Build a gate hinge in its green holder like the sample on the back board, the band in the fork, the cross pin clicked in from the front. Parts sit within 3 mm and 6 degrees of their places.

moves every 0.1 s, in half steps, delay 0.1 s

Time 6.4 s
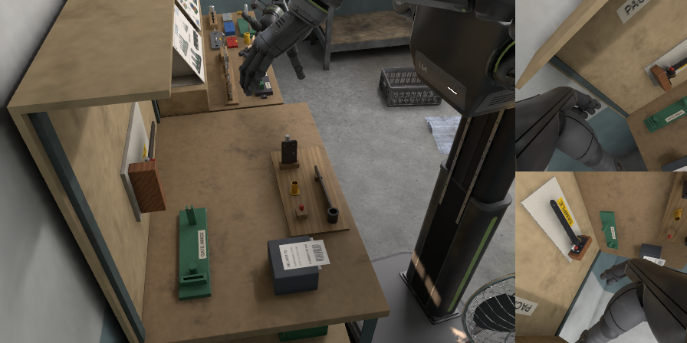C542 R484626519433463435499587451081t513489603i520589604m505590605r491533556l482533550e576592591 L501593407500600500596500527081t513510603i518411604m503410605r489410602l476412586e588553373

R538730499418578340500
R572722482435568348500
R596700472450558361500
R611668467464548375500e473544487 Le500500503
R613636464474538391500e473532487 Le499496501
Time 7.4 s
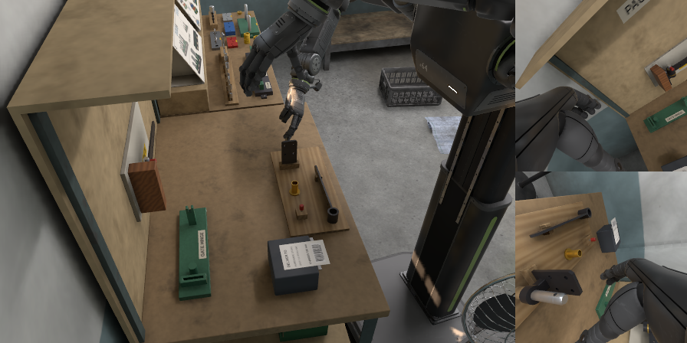C542 R513697515447584494513501401081t513489603i520589604m505590605r491533556l482533550e567613588 L501593407500600500596500527081t513510603i518411604m503410605r489410602l476412586e588552373

hold
hold
hold
R503498497
hold
R503504497t500505501i500492501m500494500
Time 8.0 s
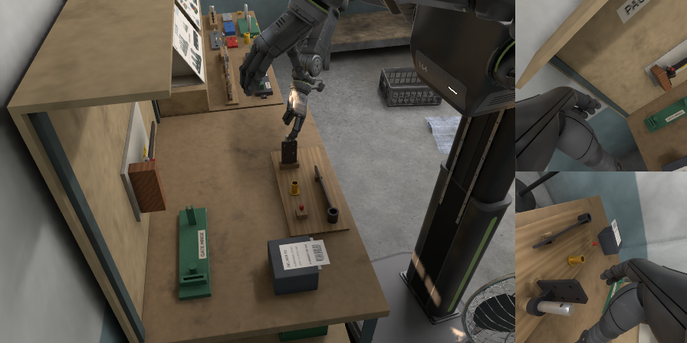C542 R515698515451587494512500401081t513489603i520589604m505590605r491533556l482533550e566613587 L501593407500600500596500527081t513510603i518411604m503410605r489410602l476412586e588553373

R504514496t500511501i500486501m500489500
R506528494t500511501i500486501m500488500
R506540494t500511500i500496500m500489500
R504546496t500505500i500497500m500495500
R504546499i500501500m500499500
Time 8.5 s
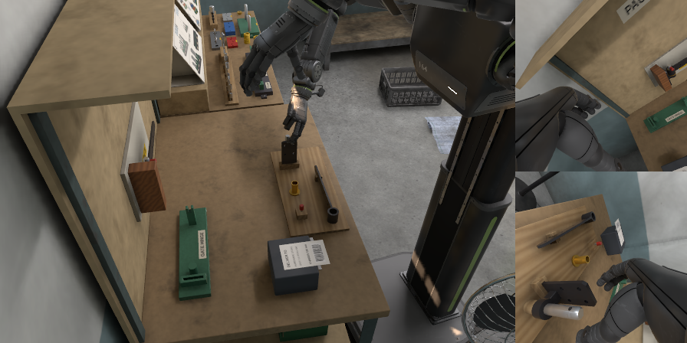C542 R515703514451587494512500401060t513503604i520575606m505576605r491533556l482533550e564615586 L501593407500600500596500527081t513510603i518411604m503410605r489410602l476412586e588553373

R504542499t500510500i500494500m500496500r500500499l501500499
R503532500t500502500i500499500m500498500
R504522499t500507500i500497500m500496500
Rt500497500i500501500m500501500
Rm500501500l500500501
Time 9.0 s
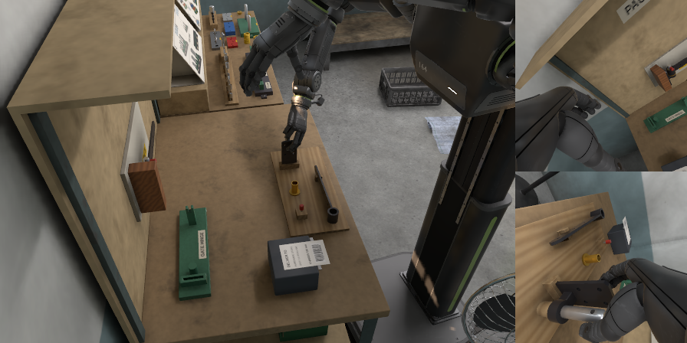C542 R516711514450587494512500401051t513509605i520572606m505572605r491533555l482533549e562620584 L501593407500600500596500527081t513510603i518411604m503410605r489410602l476412586e589553373

Rm500501500
R501498499
hold
hold
Rt500503500i500499500m500497500
Rt500505500i500496500m500495500
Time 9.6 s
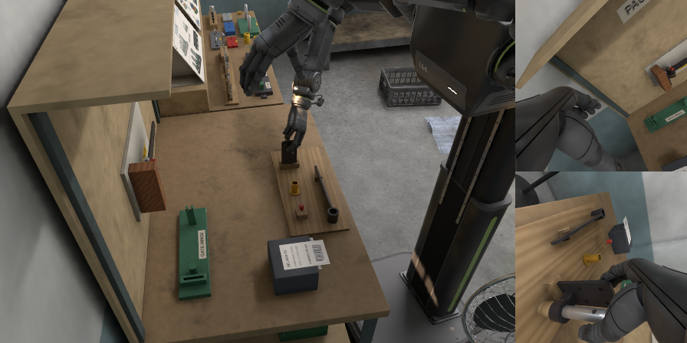C542 R515711514450587494512500401054t513506605i520573606m505573605r491533555l482533550e562621584 L501593407500600500596500527081t513510603i518411604m503410605r489410602l476412586e589553373

Rm500495500
Rt500504500i500496500m500495500
Rt500504500i500496500m500495500
Rt500504500i500495500m500495500
Rt500504500i500495500m500495500
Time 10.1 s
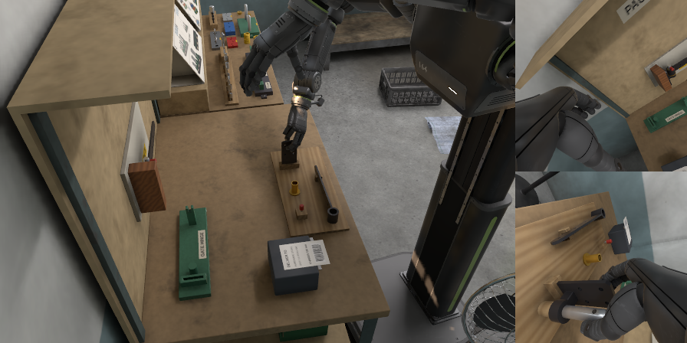C542 R515711514450587494512500401042t513512605i520567606m505565605r491533555l482533550e562621584 L501593407500600500596500527081t513510603i518411604m503410605r489410602l476412586e588553373

Rt500499500i500495500m500499500
Rt500500499i500499500
Rt501518496i499491498m500491497r500501499l500500499
Rt503537489i498483496m500483494r500500498l500500498
Rt505547479i498476492m499477490r500500497l501500498
R504496499t505545480l501500498
R503484497t505546478i498475492m499475490r500500498l501501498
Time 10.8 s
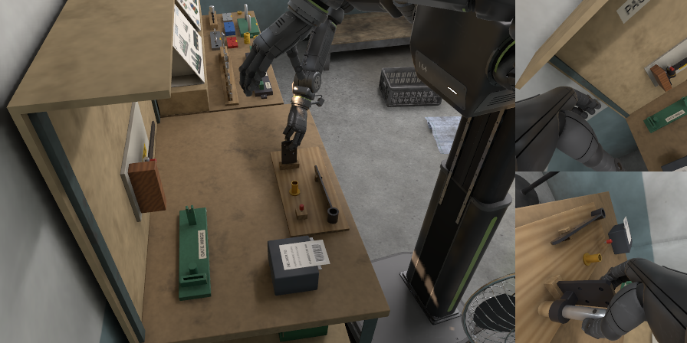C542 R515711514450587494512500401036t513515604i520563605m505563605r492533553l482533549e562621584 L501593407500600500596500527081t513510603i518411604m503410605r489410602l476412586e588553373

R503470497r500500498l501500498
R503454497t505545478r500500498l500500498
R501444496
R487434496501506501500r500500498l500500498
R468430496501512501500
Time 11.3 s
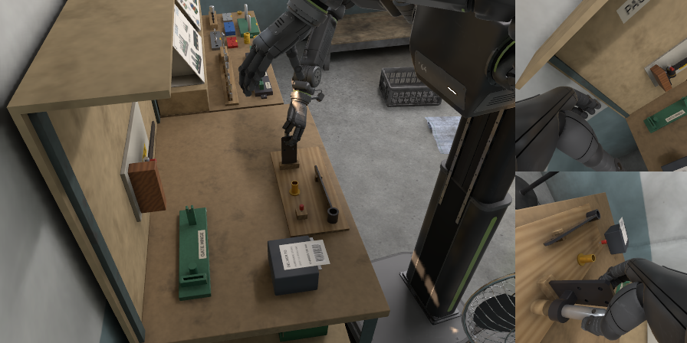C542 R515705514451587494512500401035t514515604i521563605m507563605r492533551l482533546e564617586 L501593407500600500596500527081t513510603i518411604m503410605r489410602l476412586e589553373

R436434492500518500500
R410442491499522501500r500501498l500501499
R393450491499524501500
R387456491500524500500
R394462492500522500500
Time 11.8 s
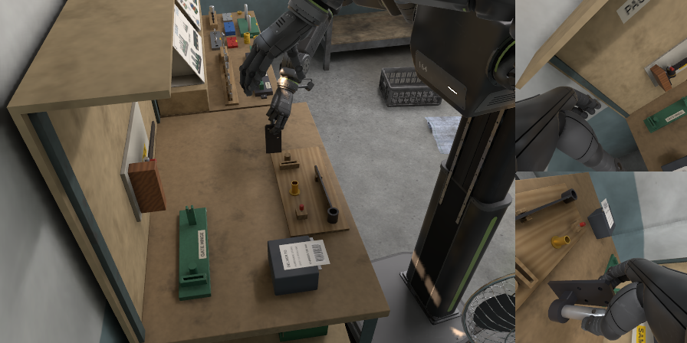C542 R501693513450587501499500400035t514515604i521563605m507563605r492534548l482534544e561616585 L501593407500600500596500527081t513510603i518411604m503410605r489410602l476412586e588553373

R405470492500520503500
R429484494500516503500r500501499l500501499
R453496495500512503500
R475500497
Re487502490
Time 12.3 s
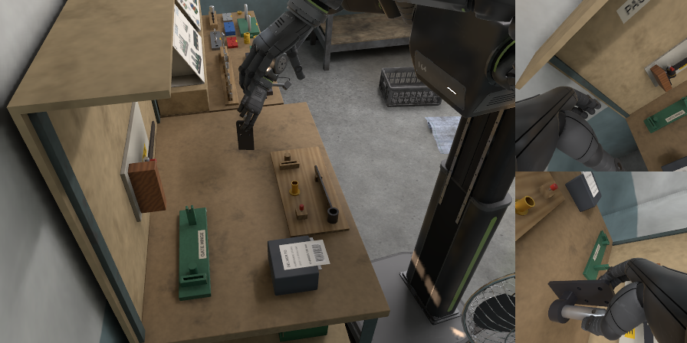C542 R481689512451587508485500401035t514515604i521563605m507563605r492535547l482535543e554619579 L501593407500600500596500527081t513510603i518411604m503410605r489410602l476412586e589553373

Rr499501500
hold
hold
hold
hold
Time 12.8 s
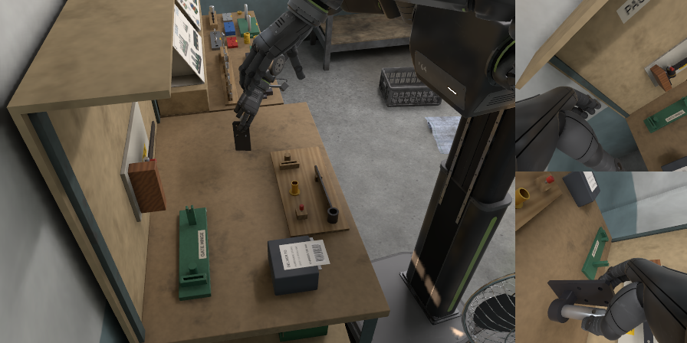C542 R480689512450586508484500401035t514515604i521563605m507563605r491536547l482535543e552619578 L501593407500600500596500527081t513510603i518411604m503410605r489410602l476412586e589553373

hold
R507494496
hold
R509492497
hold
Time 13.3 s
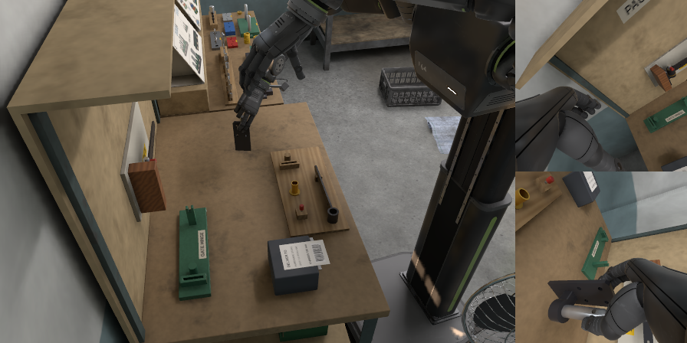C542 R480689512450586508484500401035t514515604i521563605m507563605r491536547l482535543e553619578 L501593407500600500596500527081t513510603i518411604m503410605r489410602l476412586e589553373

hold
hold
R503496497
B500500505
B501500517
